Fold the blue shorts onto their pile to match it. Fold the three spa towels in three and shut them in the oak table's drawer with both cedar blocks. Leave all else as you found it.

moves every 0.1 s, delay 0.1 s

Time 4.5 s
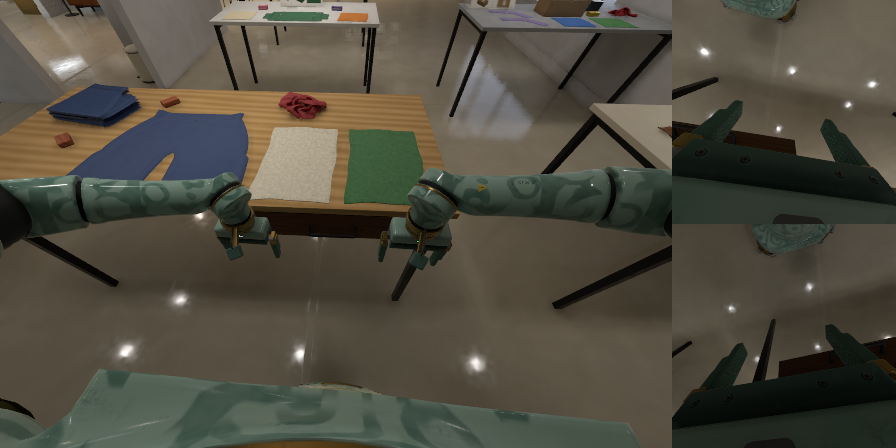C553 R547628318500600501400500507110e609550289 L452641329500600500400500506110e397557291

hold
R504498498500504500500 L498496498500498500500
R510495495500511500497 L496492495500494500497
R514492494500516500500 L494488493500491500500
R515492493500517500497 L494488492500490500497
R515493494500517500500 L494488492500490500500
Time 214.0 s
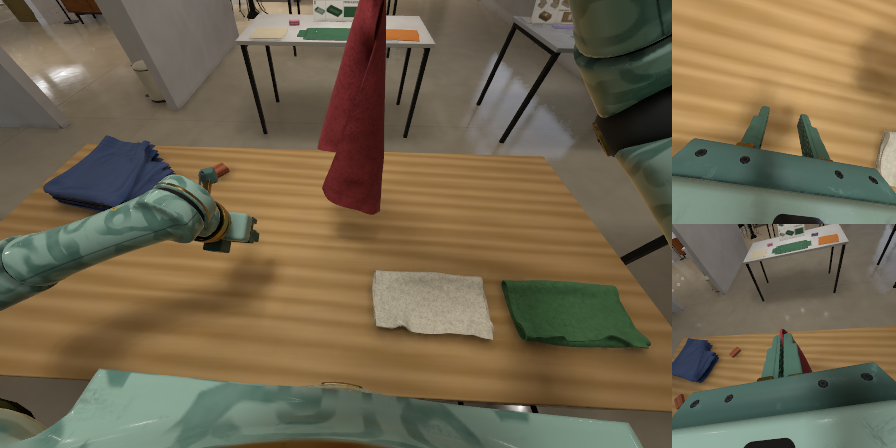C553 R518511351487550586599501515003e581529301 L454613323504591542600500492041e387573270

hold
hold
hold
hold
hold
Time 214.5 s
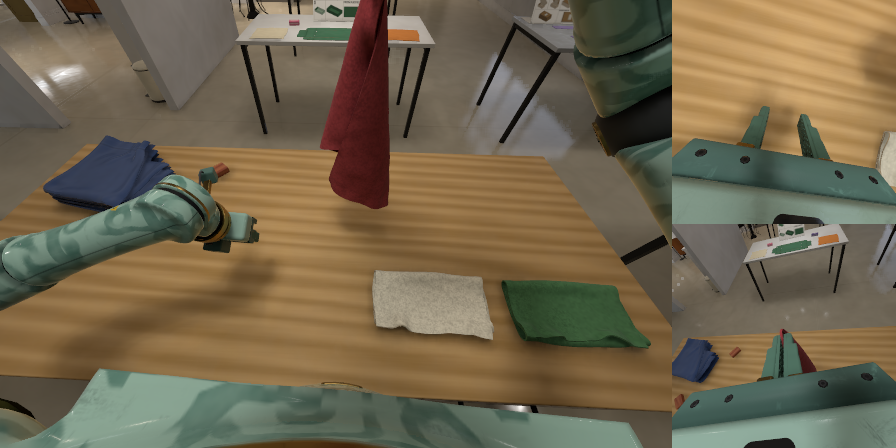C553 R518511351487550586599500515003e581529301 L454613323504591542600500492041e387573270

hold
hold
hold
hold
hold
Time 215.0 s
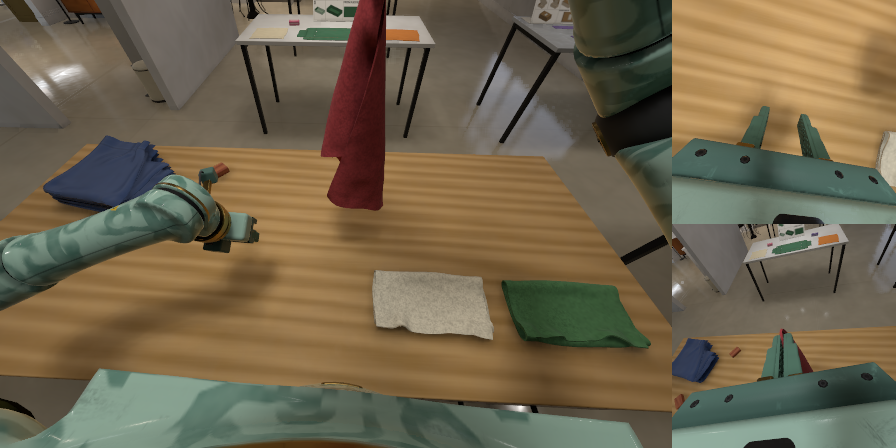C553 R518511351487550586599500515003e581529301 L454613323504591542600500492041e387573270

hold
hold
hold
hold
hold
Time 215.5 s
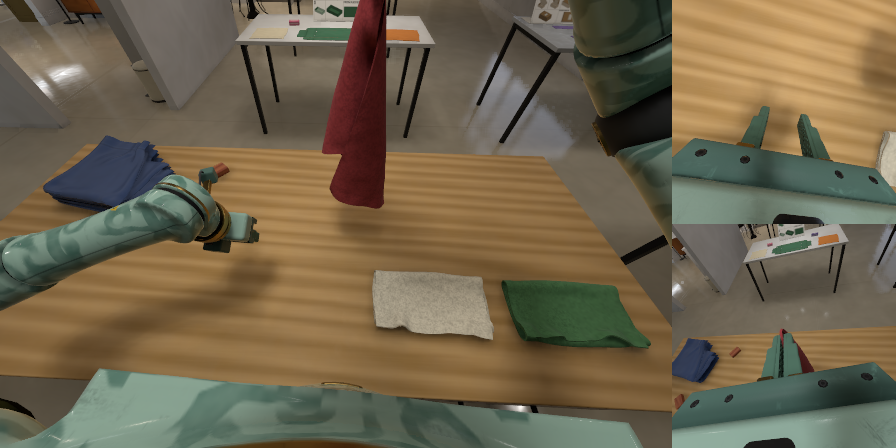C553 R518511351487550586599500515003e581529301 L454613323504591542600500492041e387573270

hold
hold
hold
hold
hold
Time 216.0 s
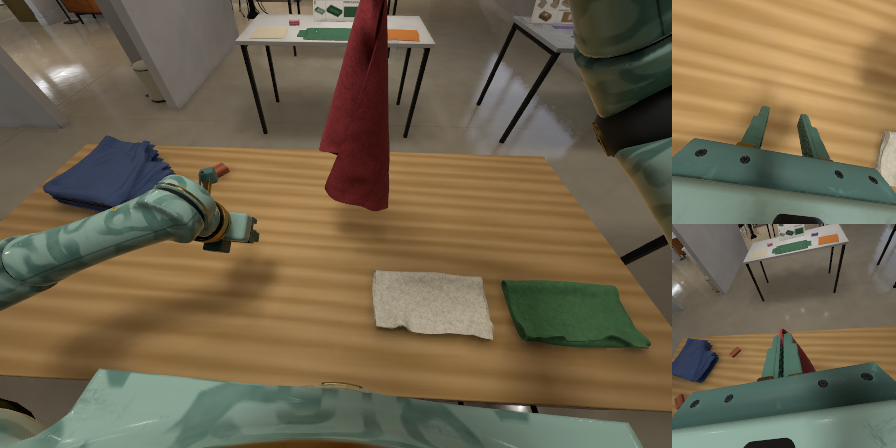C553 R518511351487550586599501515003e581529301 L454613323504591542600500492041e387573270

hold
hold
hold
hold
hold
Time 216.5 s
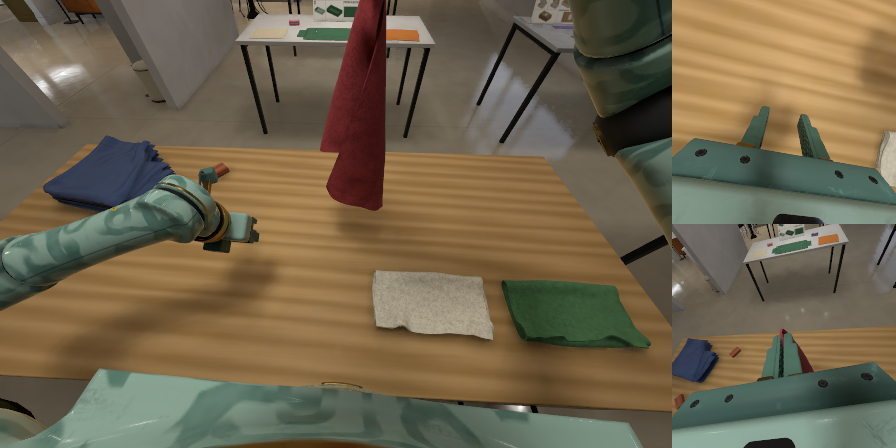C553 R518511351487550586599501515003e581529301 L454613323504591542600500492041e387573270

hold
hold
hold
hold
hold
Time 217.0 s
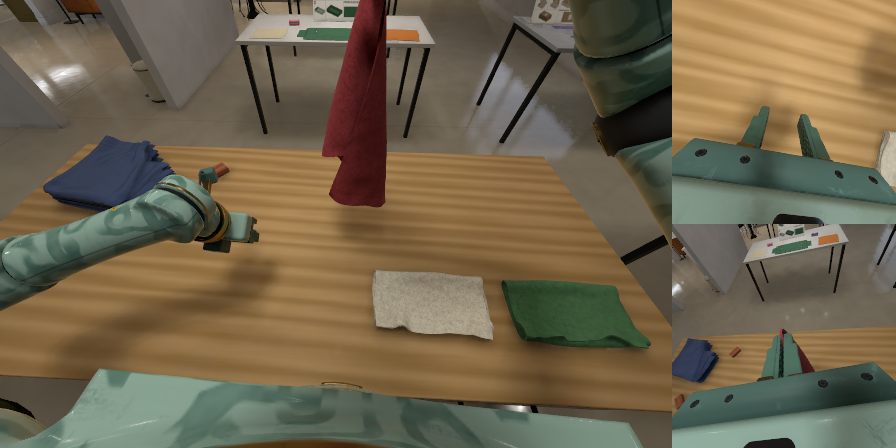C553 R518511351487550586599500515003e581529301 L454613323504591542600500492041e387573270

hold
hold
hold
hold
hold
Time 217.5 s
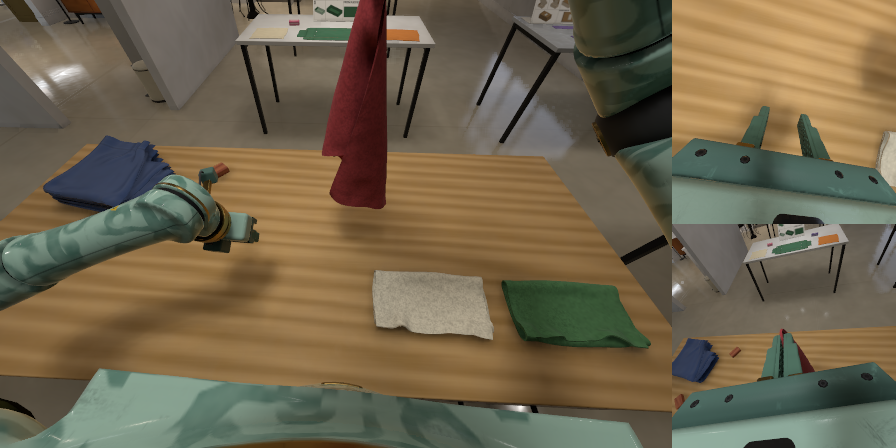C553 R518511351487550586599500515003e581529301 L454613323504591542600500492041e387573270

hold
hold
hold
hold
hold
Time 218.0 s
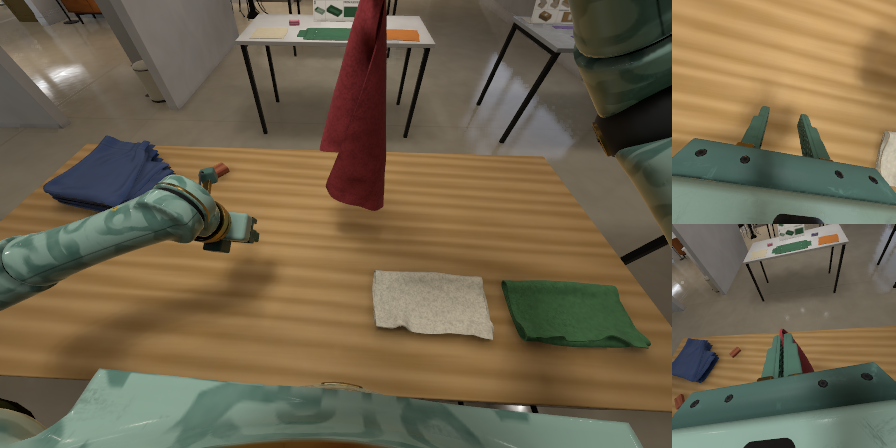C553 R518511351487550586599501515003e581529301 L454613323504591542600500492041e387573270

hold
hold
hold
hold
hold
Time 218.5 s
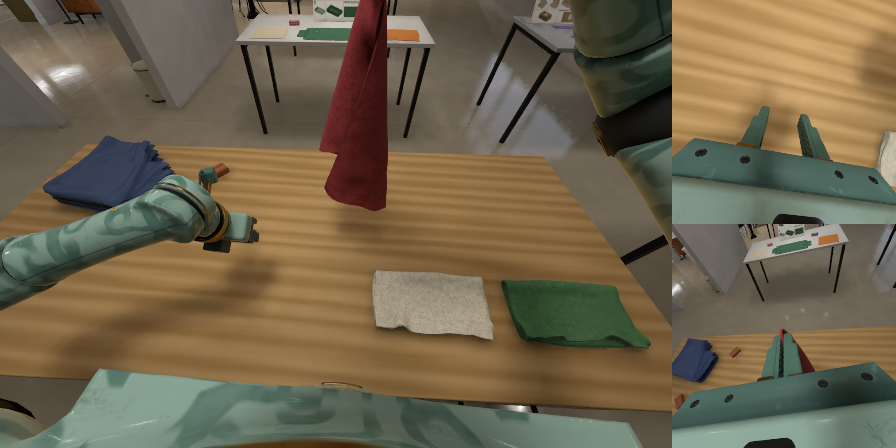C553 R518511351487550586599501515003e581529301 L454613323504591542600500492041e387573270

hold
hold
hold
hold
hold
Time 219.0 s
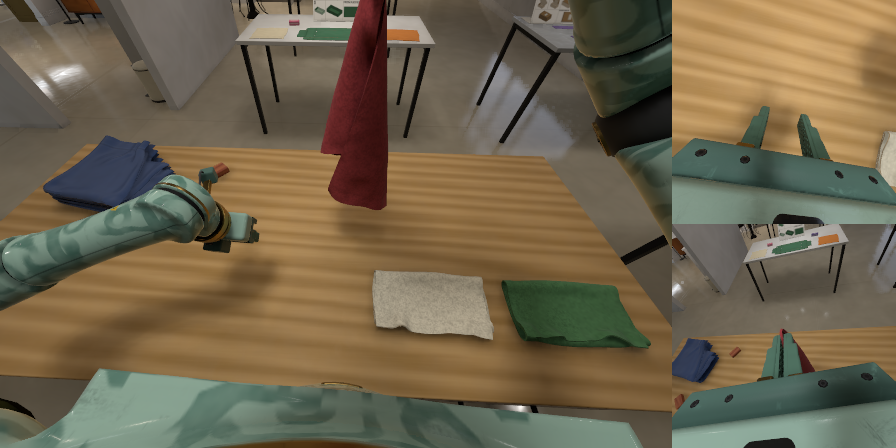C553 R518511351487550586599501515003e581529301 L454613323504591542600500492041e387573270

hold
hold
hold
hold
hold
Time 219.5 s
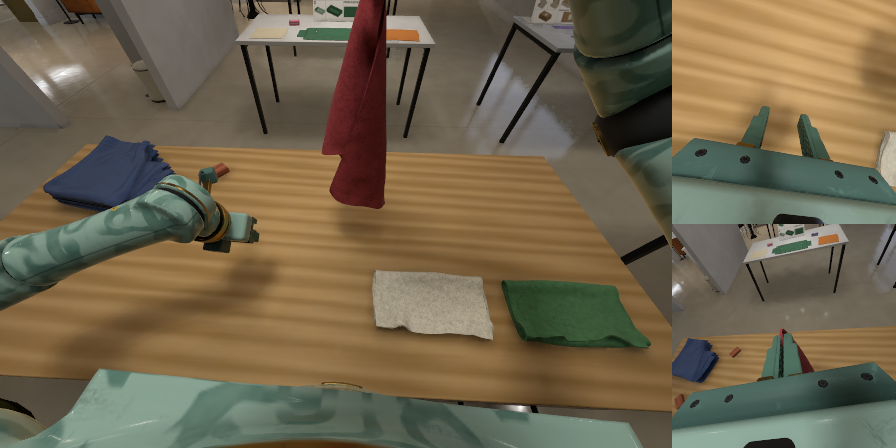C553 R518511351487550586599500515003e581529301 L454613323504591542600500492041e387573270

hold
hold
hold
hold
hold
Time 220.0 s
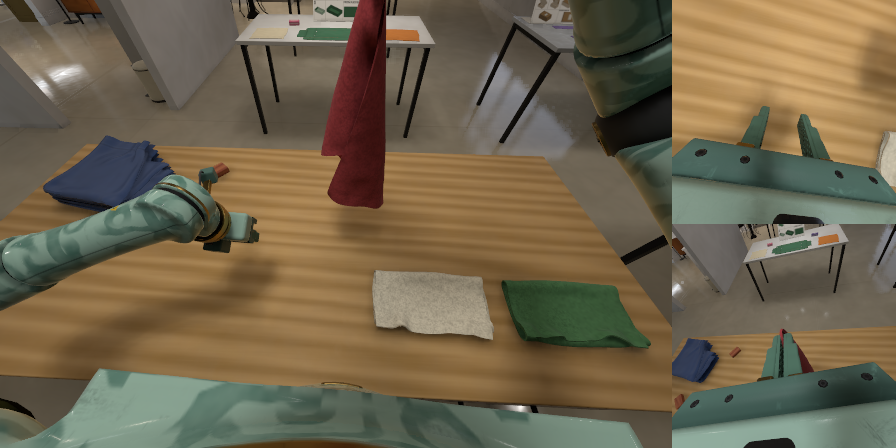C553 R518511351487550586599500515003e581529301 L454613323504591542600500492041e387573270

hold
hold
hold
hold
hold
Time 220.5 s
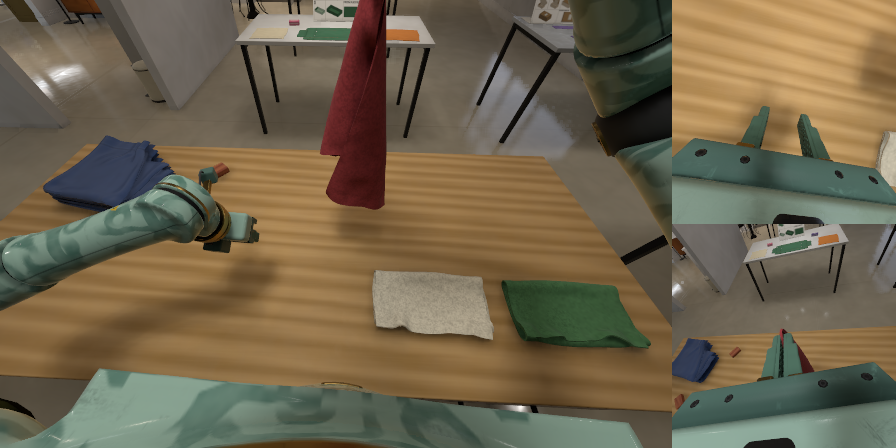C553 R518511351487550586599501515003e581529301 L454613323504591542600500492041e387573270

hold
hold
hold
hold
hold
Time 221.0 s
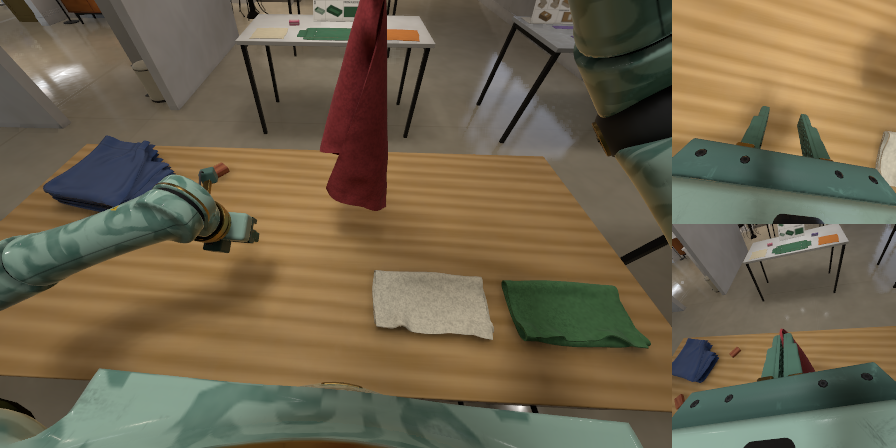C553 R518511351487550586599500515003e581529301 L454613323504591542600500492041e387573270

hold
hold
hold
L504490503504505498504
L507480507507511495507
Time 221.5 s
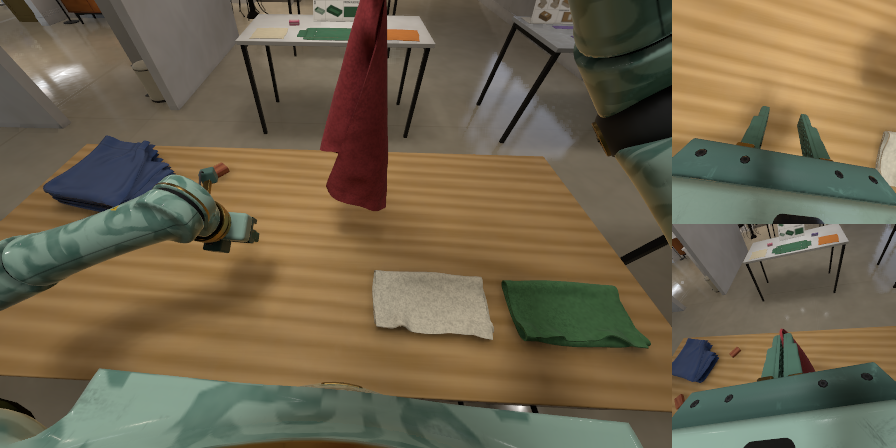C553 R518511351487550586599501515003e581529301 L455612323506590544599499489045e387573270

L509476508508513494500
L509476508509513494503
L509476508509513494500
L509475508509514494500
L509475508508514494500
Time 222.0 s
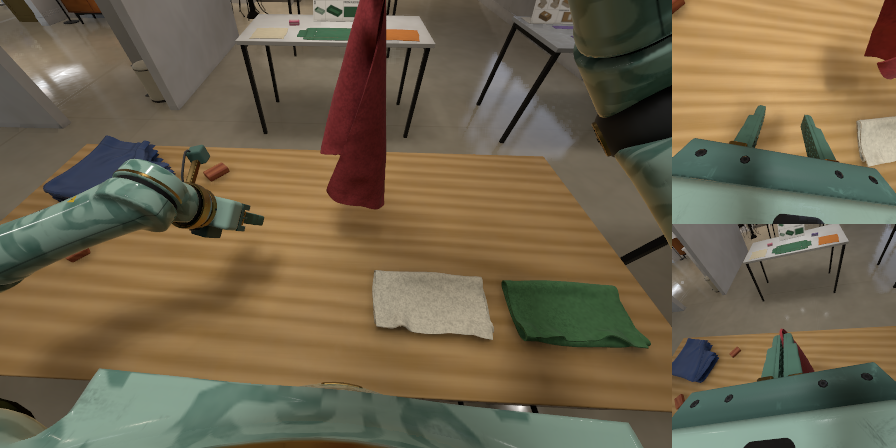C553 R518511351487550586599501515003e581529301 L460599328527580553593493464051e382567266

L509476508508513494505
L509476508508513494500
L509476507509513494503
L509475506509513493500
L509475506508513493503
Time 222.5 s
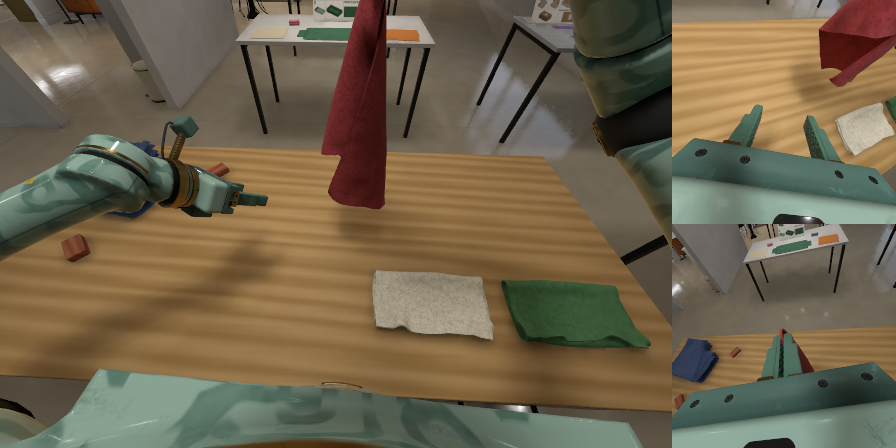C553 R518511351487550586599501515003e581529301 L464586332548568555580491441059e378562263

L508476507508513494500
L508476507509513494503
L509475506509513494500
L509475506509513494500
L508475506509513494500
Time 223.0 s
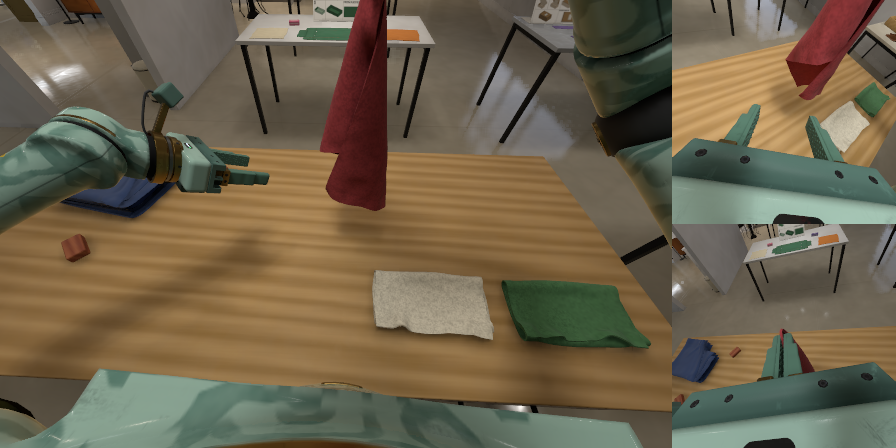C553 R518511351487550586599500515003e581529301 L469573336568554550563494422065e378560263

L510476505508513494505e507511507
L514477503507513496500e528547515
L507483503506509496500e551578514
L499489504504505496500e560574511
L498493503503504497500e552549510
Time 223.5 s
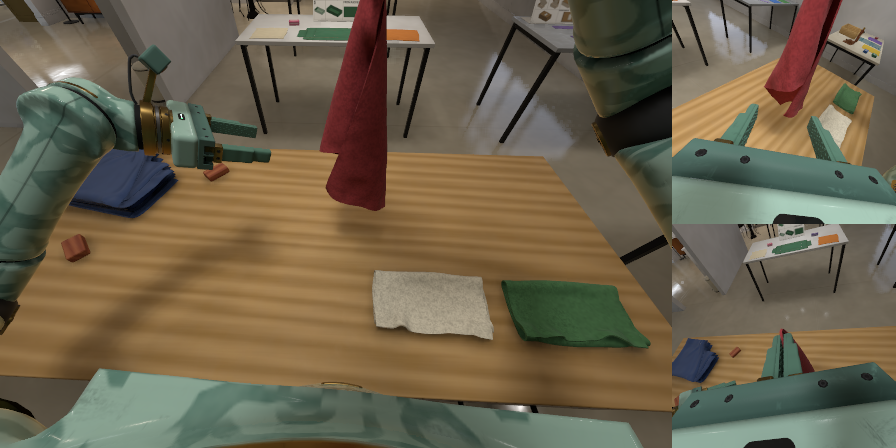C553 R518511351487550586599501515003e581529301 L473563338581542541546499411070e395585269

Le529522507
hold
hold
hold
hold
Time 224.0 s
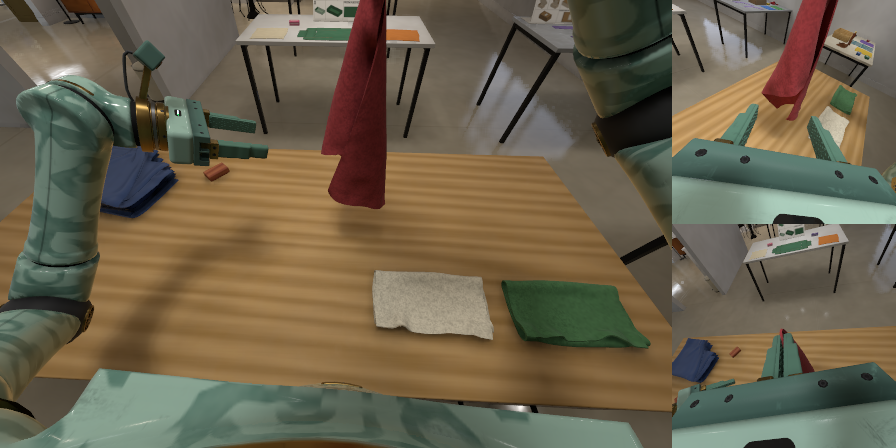C553 R518511351487550586599500515003e581530301 L473562339582540540544500410070e402591271

hold
hold
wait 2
L506511500500497501500
L512523500499494501503
L515528498499493501500
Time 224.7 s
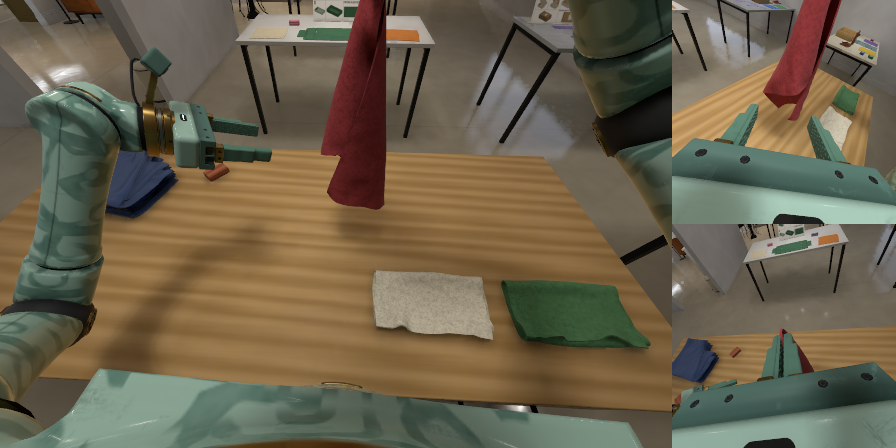C553 R518511351487550586599500515003e581530301 L475567339580541544548500412073e405594269

L514528498499493502500e518521486
L514528499499493502500
L514528499499493501500
L514528498499492501500
L514527498499492502500
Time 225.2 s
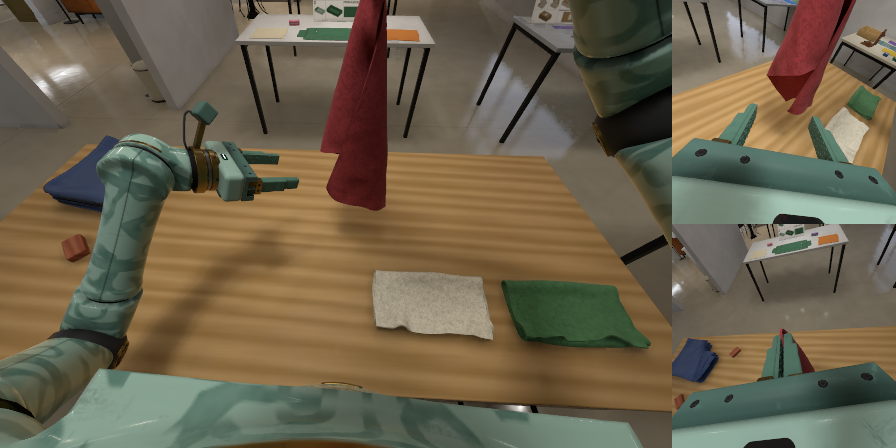C553 R518511351487550586599500515003e581529301 L483582338573544553559500419073e415604261

L515528498499493502500e524516483
L515528499499493502503e518513483
L514528499499493502500e506507486
L512525498499493501500e498503490
L507516498e497501494
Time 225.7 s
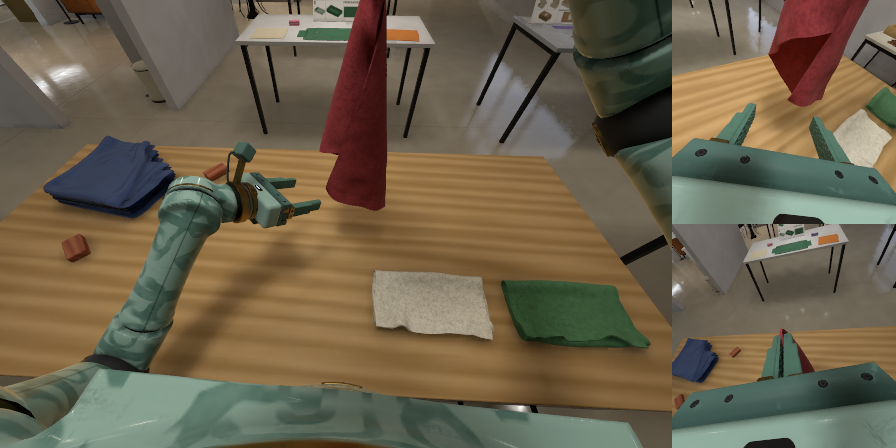C553 R518511351487550586599501515003e581530301 L490596338564547560568500427076e421609255

L503505499e499500498
Le500499500
hold
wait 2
L504500503501506500491e486491511
L507499506502513499482e471481523
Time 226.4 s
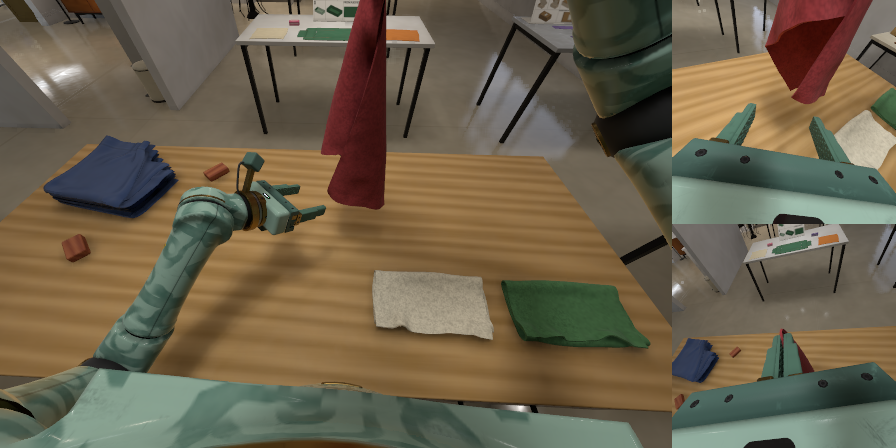C553 R518511351487550586599501515003e581530301 L492599338564547561569500428076e419608255

L508498507502515498500e457467531
L511497504502514498500e444444542
L506500505501510498500e449438540
L501504506e475463523
L504504506e498490511
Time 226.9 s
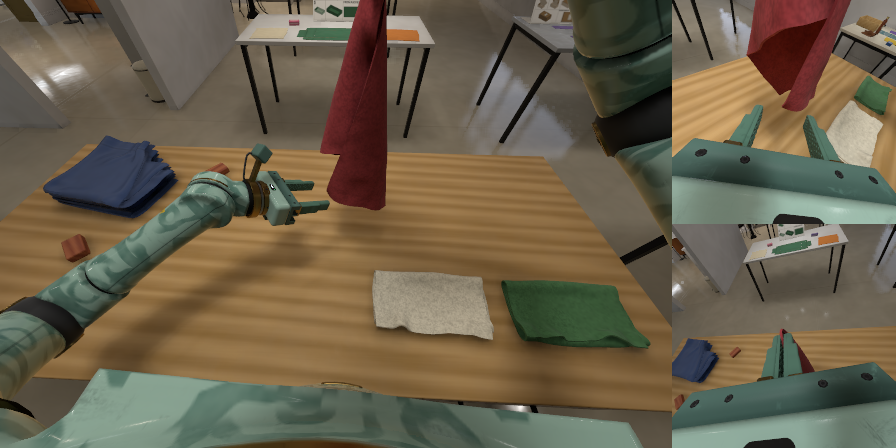C553 R518511351487550586599500515003e581530301 L495599342576544547552501415058e398587271

L509504505e508502507
L510504505
L511504504
L510504505
L510503505
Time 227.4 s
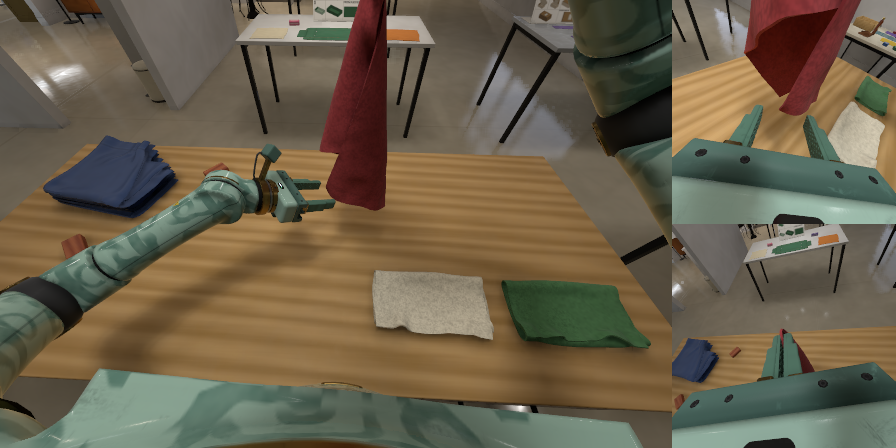C553 R518511351487550586599500515003e581529301 L500601344577544547552500414058e402588274

L508503504
hold
hold
hold
hold
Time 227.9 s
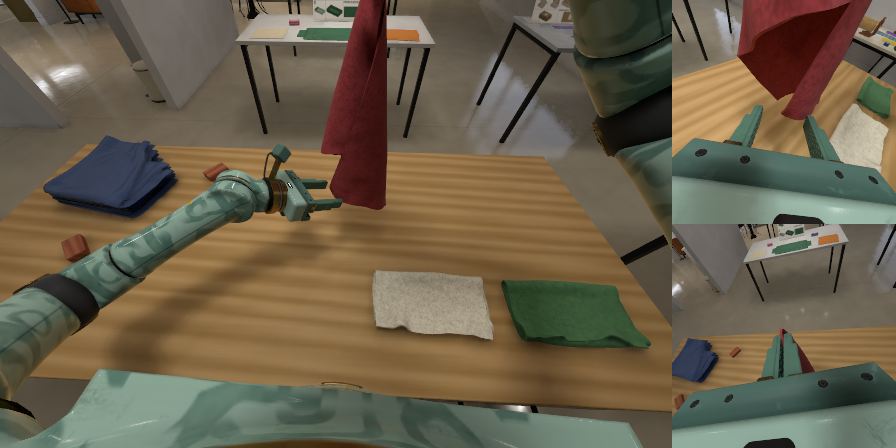C553 R518511351487550586599500515003e581529301 L503602346577544547552500414058e405589276

hold
hold
hold
hold
hold
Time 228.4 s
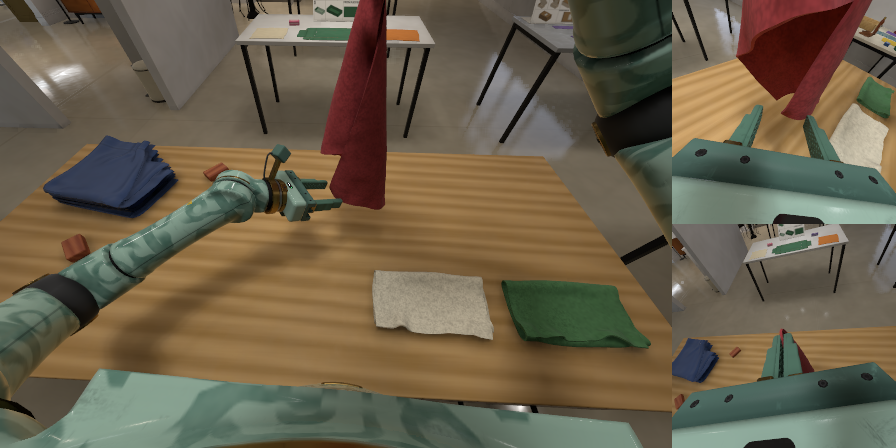C553 R518511351487550586599501515003e581529301 L503603346577544547552500415058e405589276

hold
hold
R500499499500497500500 L494497495e491493499
R500499499500494500500 L487495491500499501500e482486498
R500499499500493500500 L484493489500498500500e479483496
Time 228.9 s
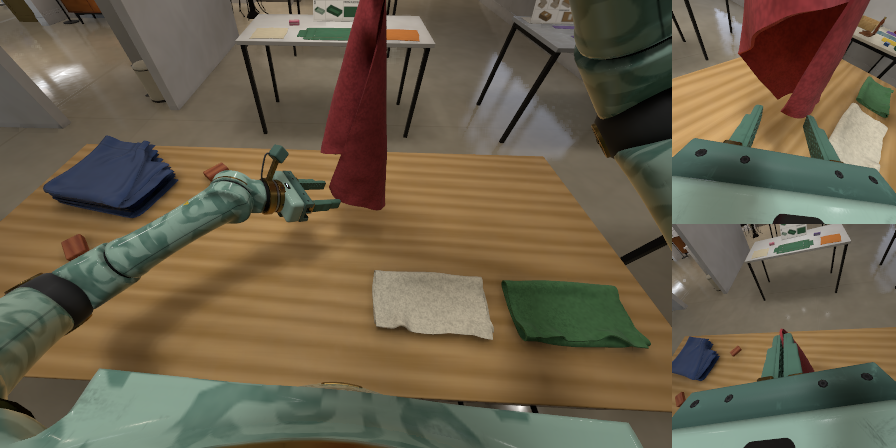C553 R518511351483550585598501519003e582531301 L500602344576544547553501415058e401587275

R500499499501493500500 L485493489500498500500e480484495
R500499500501493500500 L485494490e482487493
R500500500500493500500 L485495490500499500500e484490490
R501499500500493500500 L487495490500498500500
R500500499500493500500e501510500 L489495491500498500500
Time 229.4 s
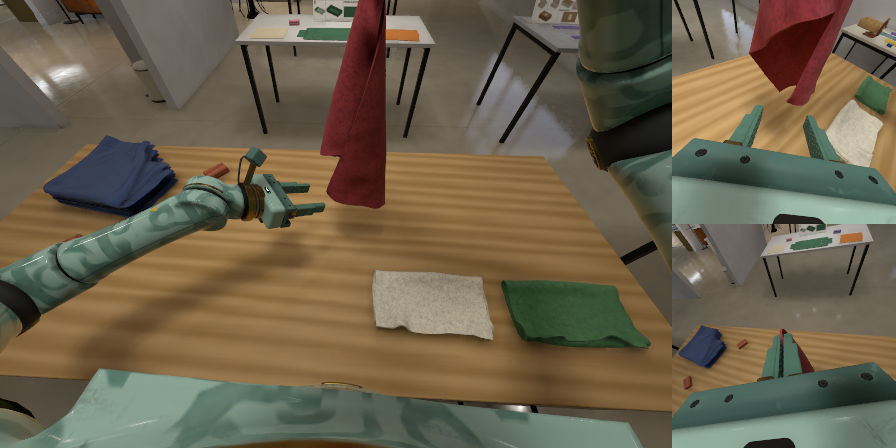C553 R518511352473550582595500532003e584535301 L492599339574544550556501417058e392581270

R500500499500491500500 L493496492
R499500500500489500500 L496497494
R500500500500488500500 L499499494
R500499500500488500500 L501500495
R500499500500489500500 L501500495
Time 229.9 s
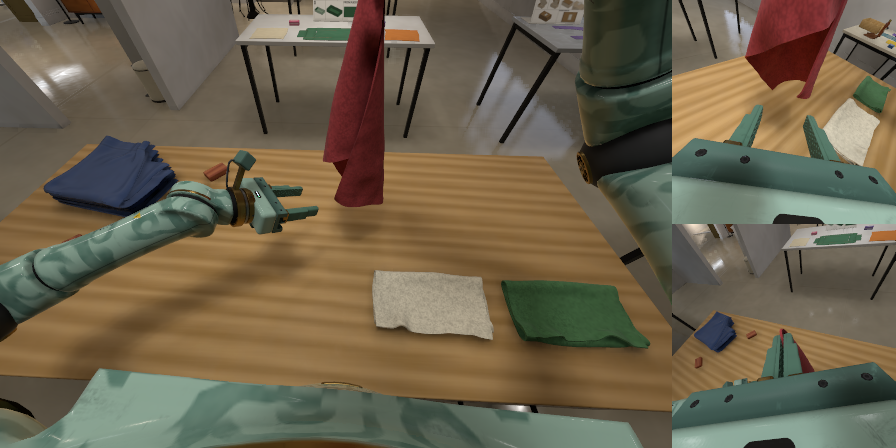C553 R518511352457550575587500549003e585540301 L490598336574544551556501417058e389580268

R499499500500489500500 L501499496
R499500500500488501500 L501499496
R500499499500488501500 L502499495
R500499499500488500500 L502500495
R500499499500488500500 L502500495
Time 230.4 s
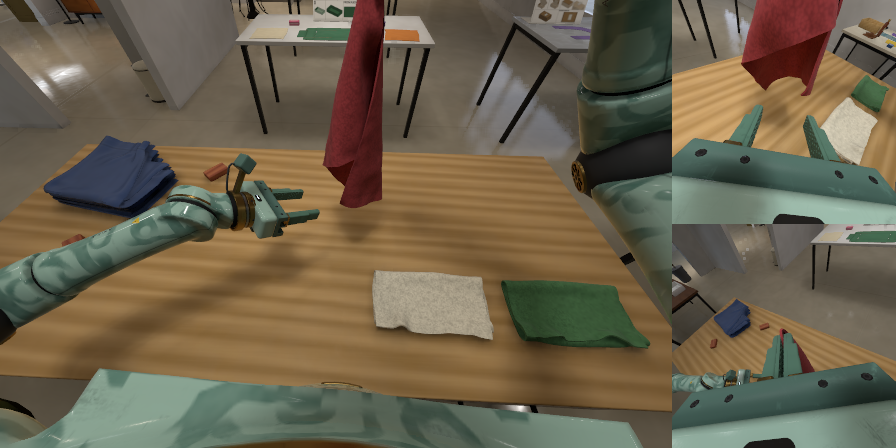C553 R518511352443550565576500565003e586543300 L491598334574544551556501417058e389580267

R500499499500488500500e496506501 L501500495
R500500500500489500500 L501499495
R499500500500489500500 L501499496
R500499499500488500500 L502499496
R501499498500488501500 L502500495
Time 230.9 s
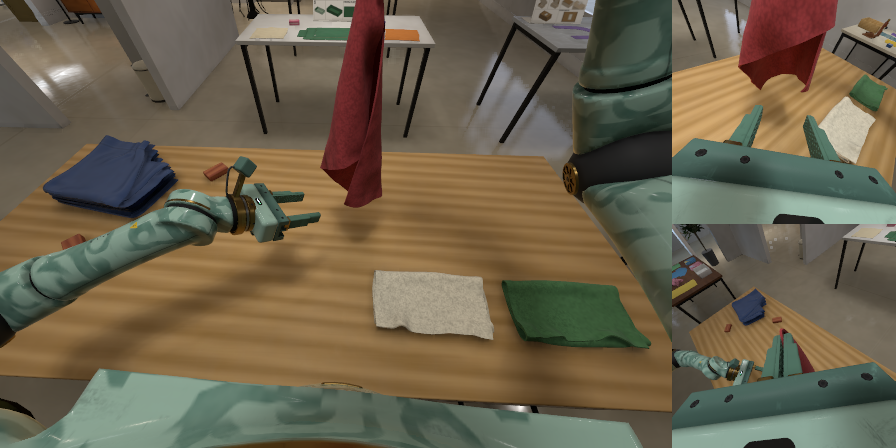C553 R518511352430550550558500582003e585545300 L492597331574544551556501417058e389581266

R501500499500489501500 L502500495
R500500499500489500500 L501500495
R500499499500488500500 L501500495
R501499499500488500500 L501499495
R501500499500489500500 L502499496
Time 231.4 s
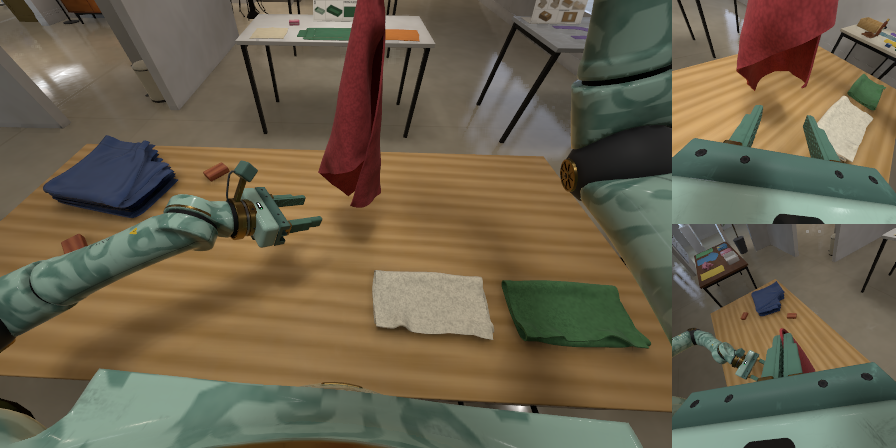C553 R518511352420550533539501592003e584544301 L492597329574544551556501417058e390582265

hold
R500499499500498500500
hold
hold
hold
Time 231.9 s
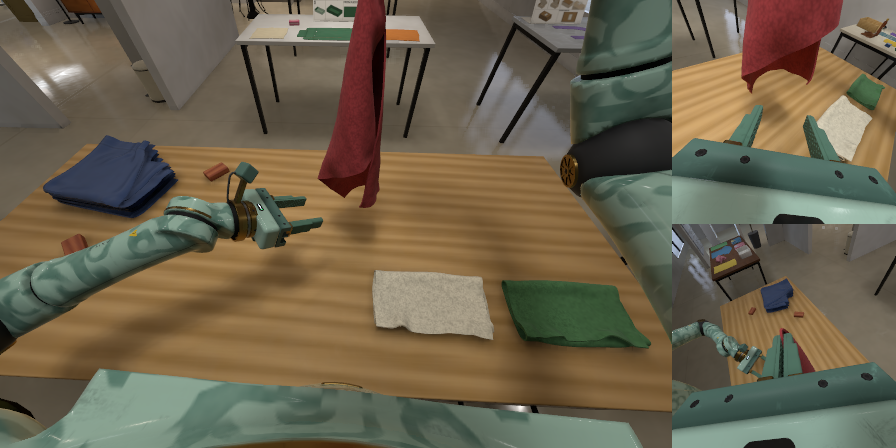C553 R518511351418550528533501594003e583544301 L493597328574544551556501417058e390582265

hold
hold
hold
hold
hold
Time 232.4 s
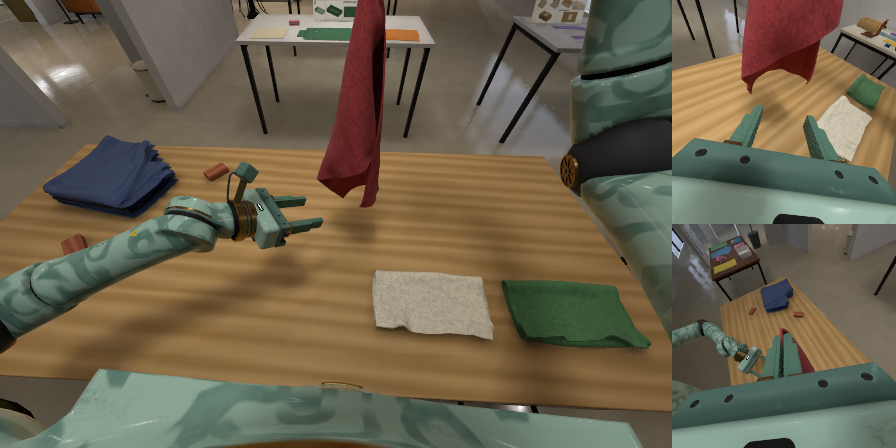C553 R518511351418550529533501594003e583544301 L493597328574544551556501417058e390582265

hold
hold
hold
hold
hold
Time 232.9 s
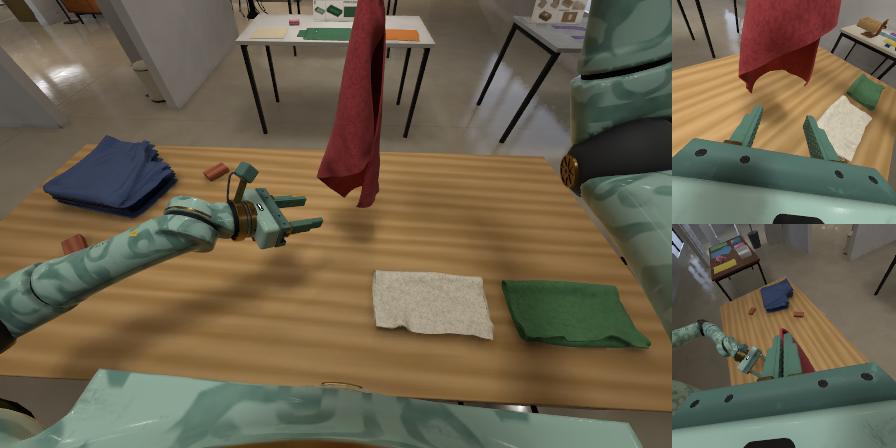C553 R518511351418550529533501594003e583544301 L493597328574544551556501417058e390582265

hold
hold
hold
hold
hold
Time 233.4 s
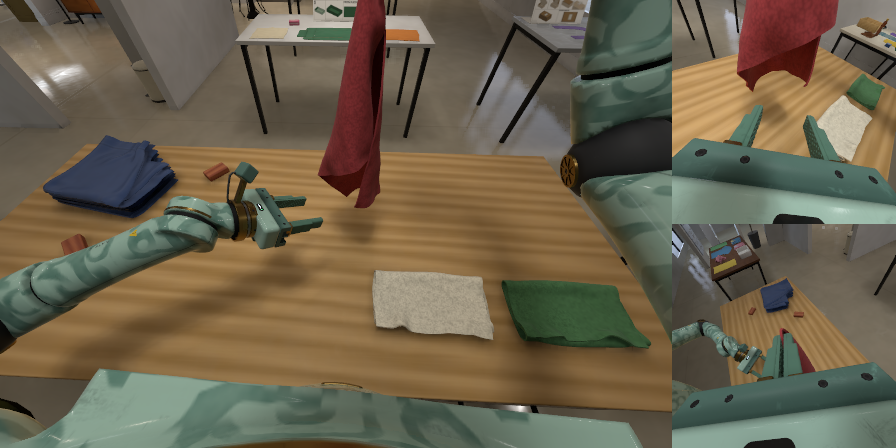C553 R518511351418550529533501594003e583544301 L493597328574544551556501417058e390582265

hold
hold
hold
hold
L509500500
L517500501
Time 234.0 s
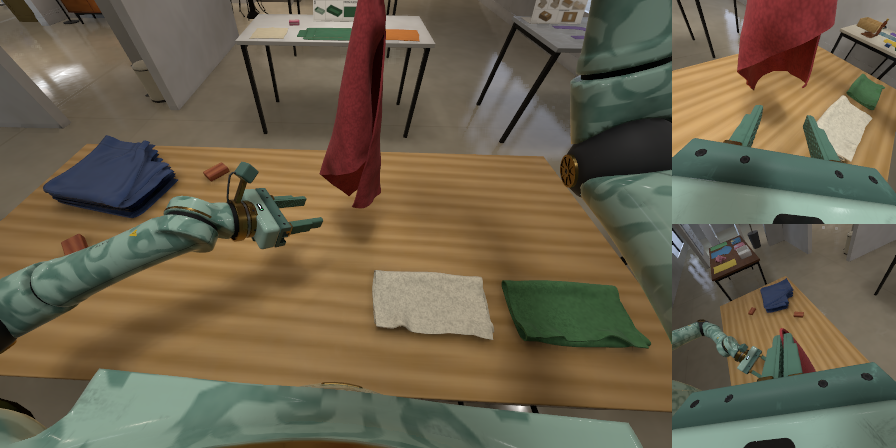C553 R518511351418550529533501594003e583544301 L493597328574544551556501417058e390582265

L521500501
L521500501500500500497
L521500501499500499497
L520500502
L520500502e521513506
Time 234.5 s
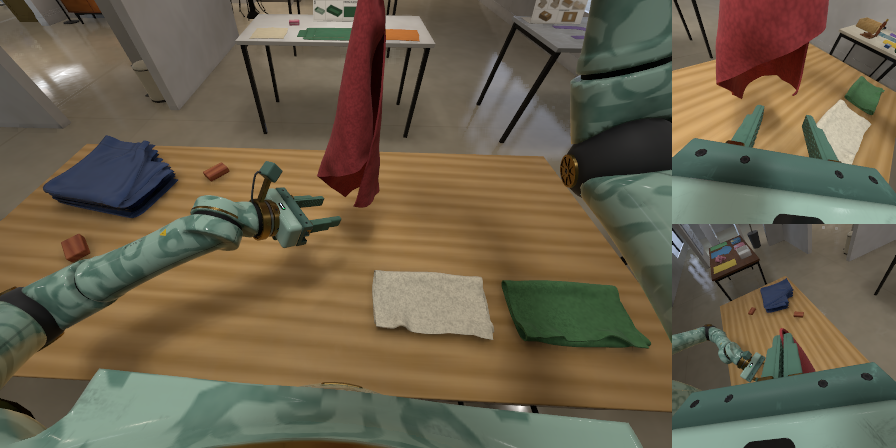C553 R518511351418550529534501594003e583544301 L504598329574544550556499417055e401589271

L518501502
L515503503
L513504505
L511504506
L510505505
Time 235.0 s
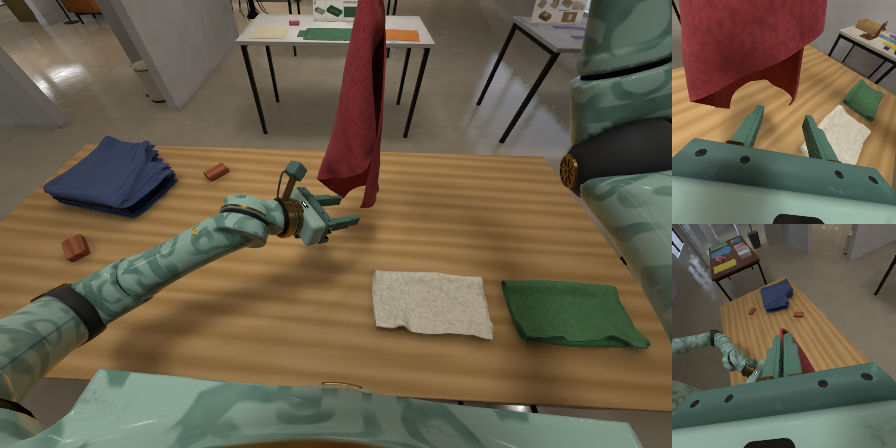C553 R518511351418550529534501594003e583544301 L513600332574544550556499417055e409594274

L510505505
L510505506
L509505506
L509505505
L506503503
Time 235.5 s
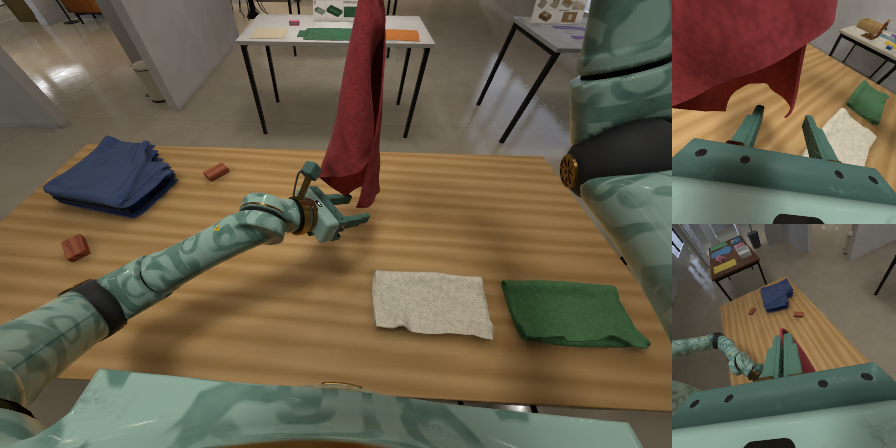C553 R518511351418550529534501594003e583544301 L518603335574544550556500417055e415595276

hold
hold
hold
hold
hold
hold
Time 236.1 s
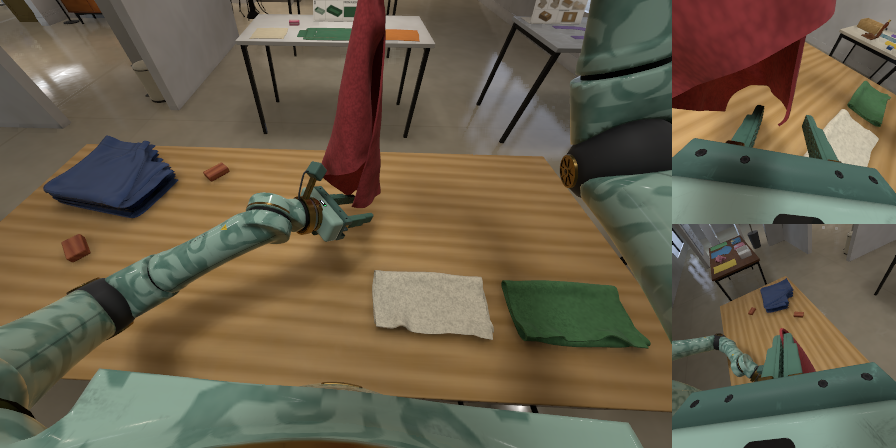C553 R518511351418550529533501594003e583544301 L519603336574544550556500417055e415596277

hold
hold
hold
hold
hold
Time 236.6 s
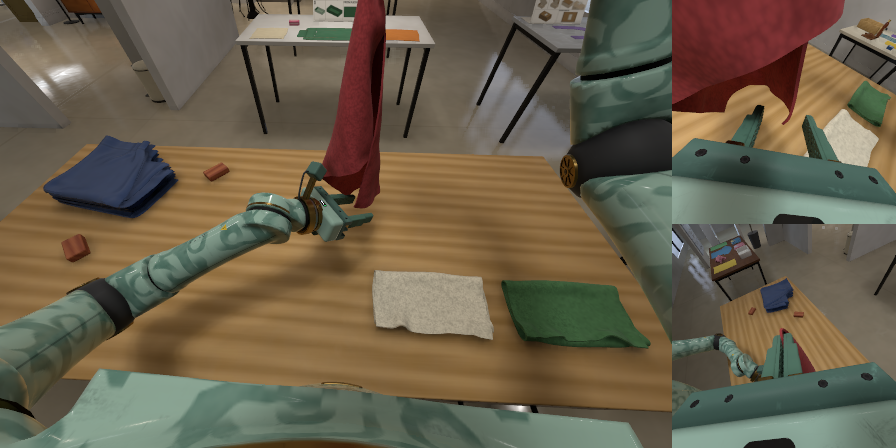C553 R518511351418550529533501594003e583544301 L519603336574544550556500417055e415596277

hold
hold
hold
hold
hold
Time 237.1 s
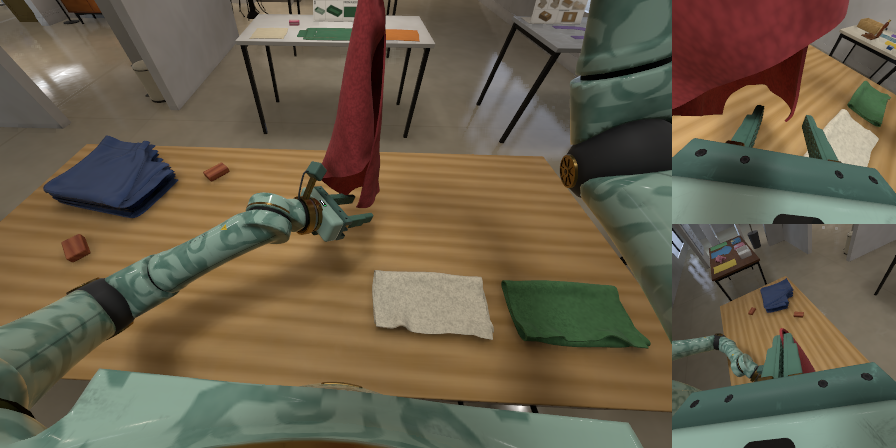C553 R518511351418550529533501594003e583544301 L519603336574544550556500417055e415596277

hold
hold
hold
hold
L502501500500500500495
L504502500500500500490
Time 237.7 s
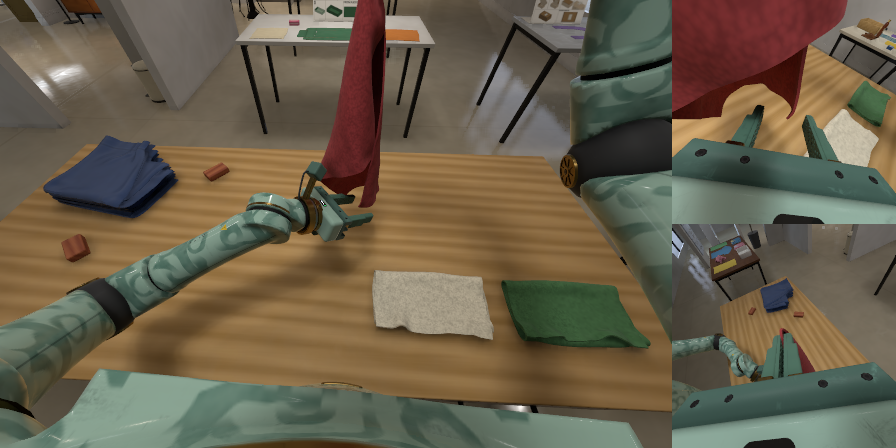C553 R518511351418550529533501594003e583544301 L519603336574544550556499417050e416596277

L505503500
L505503499
L504502499
hold
hold
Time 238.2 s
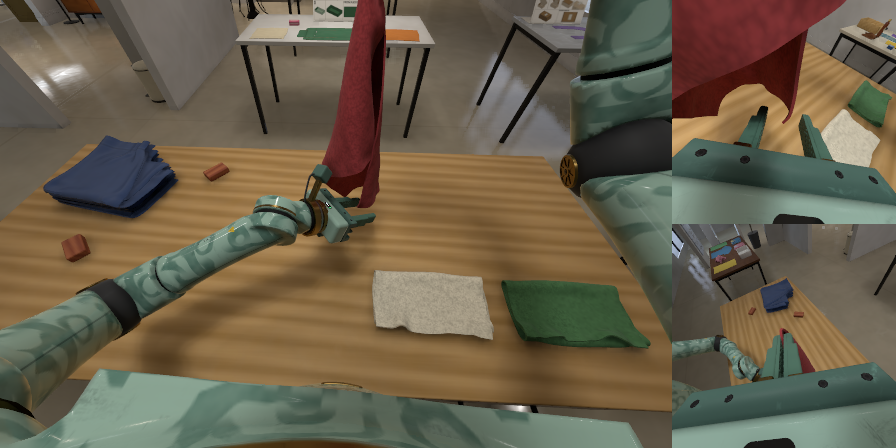C553 R518511351418550529533501594003e583544301 L521605336574544550556499417045e418597277

L499500500500500500480
hold
L500499499
hold
hold
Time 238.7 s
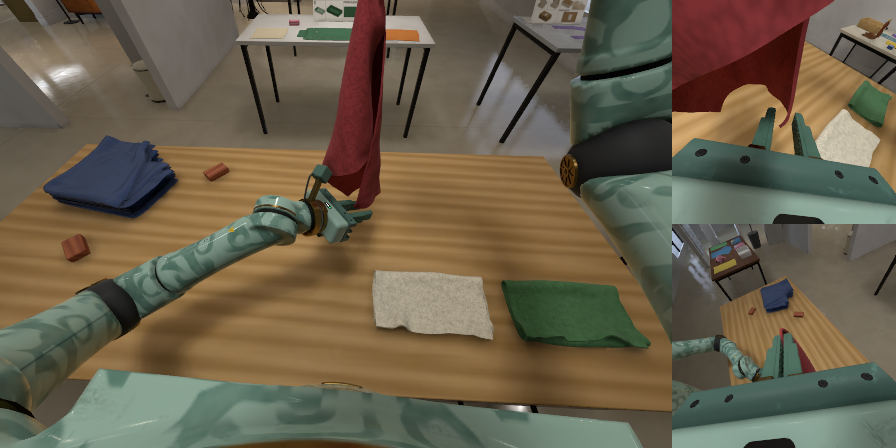C553 R518511351418550529533501594003e583544301 L521605336574544550556499417025e417597277

L500500500500500500485
hold
hold
L500499499500500500495
L500499499501500500495
